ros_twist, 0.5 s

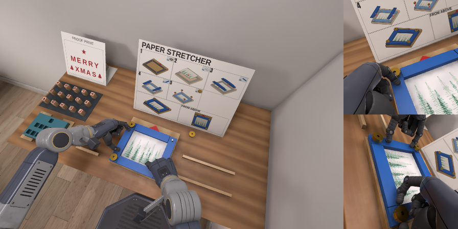R 334 -54 832, 0 1 -100, 70 71 0, 12, tips 6 28 107, 29 66 108, 6 44 69, -10 41 63, -21 41 56. L 412 128 846, -2 -42 -91, -100 3 0, 48, tips 17 -4 124, 15 -89 124, 7 -43 74, -10 -40 66, -21 -39 59. Base. Camera 261 -104 1470, 45 12 -88, 33 -94 4

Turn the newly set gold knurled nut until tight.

right_twist: {linear: {x: 0.000, y: 0.000, z: 0.000}, angular: {x: 0.00, y: 0.00, z: 0.00}}
right_gripper: {position: 0.000}
right_thumb: {thumb_x: 0.013, thumb_y: 0.016, thumb_z: -0.002}
right_index: {index_x: -0.011, index_y: -0.017, index_z: -0.004}
right_middle: {middle_x: 0.000, middle_y: 0.000, middle_z: 0.000}
right_ring: {ring_x: 0.000, ring_y: 0.000, ring_z: 0.000}
right_little: {little_x: 0.000, little_y: 0.000, little_z: 0.000}
left_twist: {linear: {x: 0.000, y: 0.000, z: 0.000}, angular: {x: 0.00, y: 0.00, z: 0.00}}
left_gripper: {position: 0.049}
left_thumb: {thumb_x: 0.000, thumb_y: 0.000, thumb_z: 0.000}
left_index: {index_x: 0.000, index_y: 0.000, index_z: 0.000}
left_middle: {middle_x: 0.000, middle_y: 0.000, middle_z: 0.000}
left_ring: {ring_x: 0.000, ring_y: 0.000, ring_z: 0.000}
left_little: {little_x: 0.000, little_y: 0.000, little_z: 0.000}
cmd_vel: {linear: {x: 0.000, y: 0.000}, angular: {z: 0.000}}
